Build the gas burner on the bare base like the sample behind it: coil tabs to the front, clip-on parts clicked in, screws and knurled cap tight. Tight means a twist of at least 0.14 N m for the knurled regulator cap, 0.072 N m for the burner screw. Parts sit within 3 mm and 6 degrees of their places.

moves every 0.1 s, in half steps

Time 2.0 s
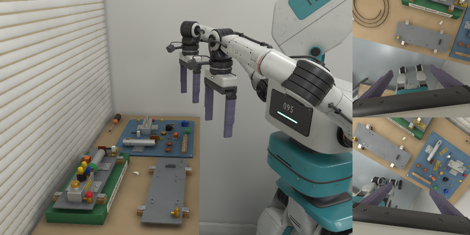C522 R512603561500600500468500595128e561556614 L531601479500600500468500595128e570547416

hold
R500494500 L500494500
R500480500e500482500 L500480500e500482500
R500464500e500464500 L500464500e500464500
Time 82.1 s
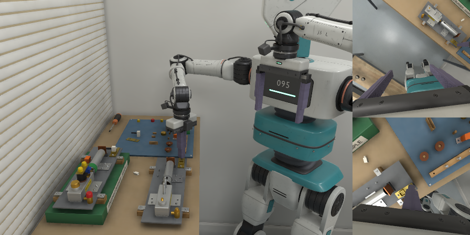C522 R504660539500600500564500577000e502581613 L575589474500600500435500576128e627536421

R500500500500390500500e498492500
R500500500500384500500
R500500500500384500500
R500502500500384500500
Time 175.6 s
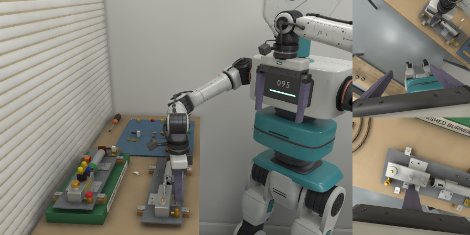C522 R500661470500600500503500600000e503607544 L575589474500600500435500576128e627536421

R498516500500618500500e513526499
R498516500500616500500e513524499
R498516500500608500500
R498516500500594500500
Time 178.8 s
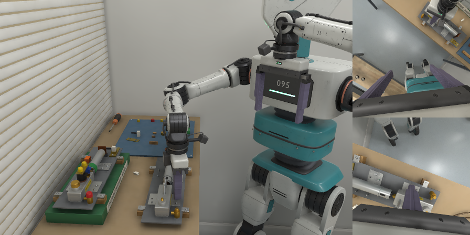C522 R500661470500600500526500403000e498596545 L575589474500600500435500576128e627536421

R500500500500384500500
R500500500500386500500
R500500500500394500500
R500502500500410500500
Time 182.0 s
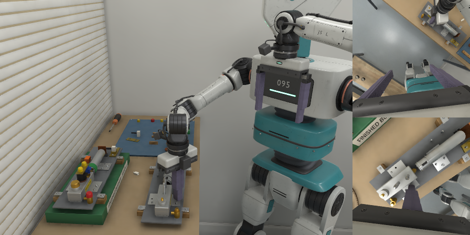C522 R500661470500600500581500559000e506612543 L575589474500600500435500576128e627535421

R500516500500558500500
hold
hold
hold
R500504500
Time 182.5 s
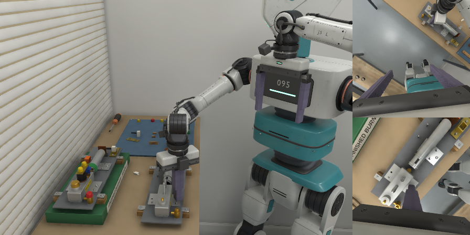C522 R500661470500600500589500545000e507613542 L575589474500600500435500576128e627535421

R500496500500496500500
R500494500500464500500
R500496500500426500500
R500500500500400500500e486478509
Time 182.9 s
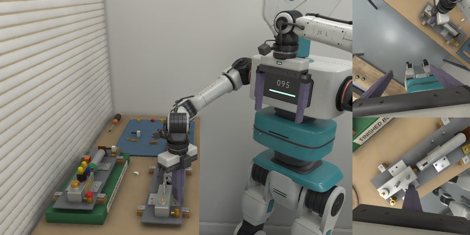C522 R500661470500600500566500575000e506612543 L575589474500600500435500576128e627535421

R500500500500388498500
R498500500500384498500
R500500500500384500500
R500500500500382500500
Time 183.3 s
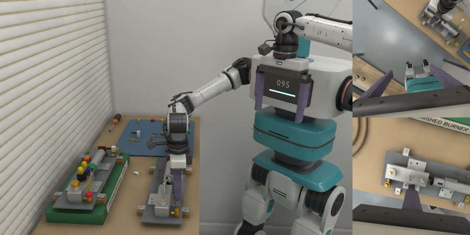C522 R500660470500600500486500599000e503607544 L575589474500600500435500576128e627535421

R500500500500382500500
R500500500500382500500e488478505
R500500500500382500500
R500500500500382500500
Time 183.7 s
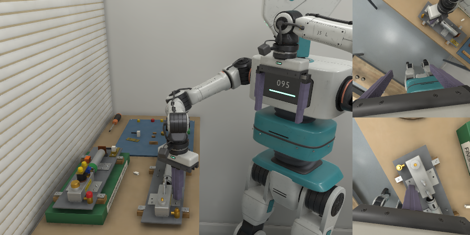C522 R500660470500600500415500552000e501603545 L575589474500600500435500576128e627536421

R500502500500382500500
R500500500500382500500
R500500500502382500500
R500502500502382500500e496484501
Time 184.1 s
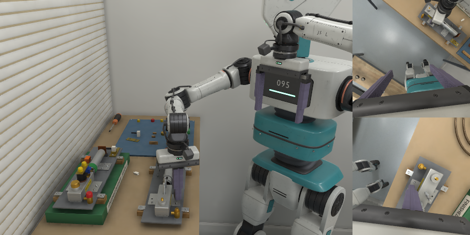C522 R500661470500600500406500467000e500601545 L575589474500600500435500576128e627535421

R500500500500382500500
R500500502500382500500
R500500500500382500500
R500500498500382500500
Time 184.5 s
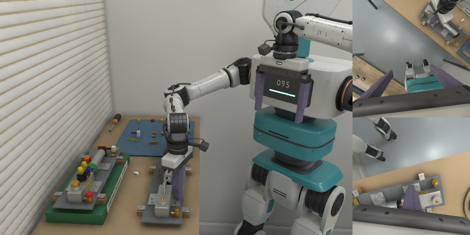C522 R500661470500600500466500406000e499598545 L575589474500600500435500576128e627535421

R500500500500384500500e496486501
R500500500500394500500
R498502500500410500500
R500510500500450500500
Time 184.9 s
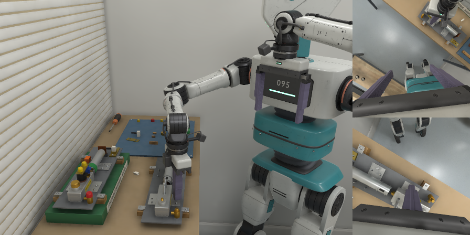C522 R500661470500600500536500407000e498596545 L575589474500600500435500576128e627535421

R502518500500494500500
R502516500500540500500
R502516500500574498500e502510500
R502516500500596498500e502510500
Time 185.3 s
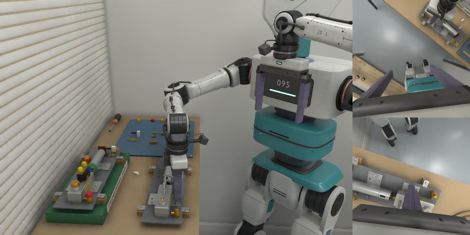C522 R500661470500600500502500400000e498596546 L575589474500600500435500576128e627535421

R502516500500608498500
R502516500500612500500
R502516499500612500500
R502516499500614498500
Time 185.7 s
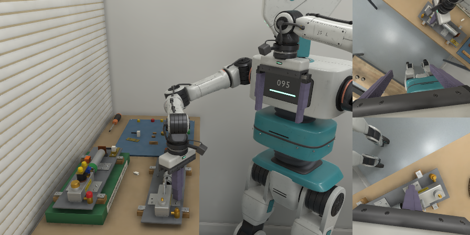C522 R500661471499600500429499430000e499599546 L575589474500600500435500576128e627536421

R500516498500612498500
R500518498500604500500e504514499
R500518498500588500500
R500518498500554500500
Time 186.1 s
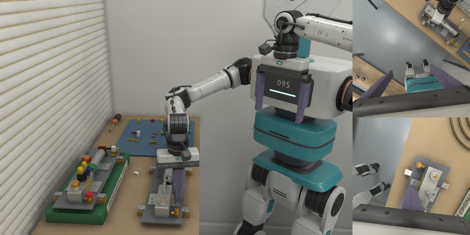C522 R500661471500600500400500491000e500601545 L575589474500600500435500576128e627536421

hold
hold
hold
R500506498499502498515
R500496498
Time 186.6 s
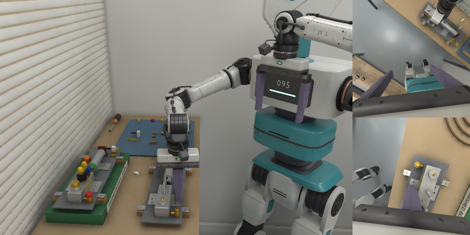C522 R500661471500600500400500495000e500601545 L575589474500600500435500576128e627536421

R500494500500502500500
R499494504
hold
hold
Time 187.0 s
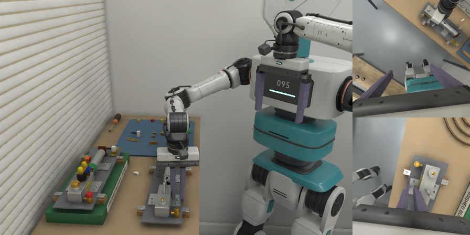C522 R500660471500600500400500495015e500601546 L575589474500600500435500576128e627536421

hold
hold
R500506500
R500512500
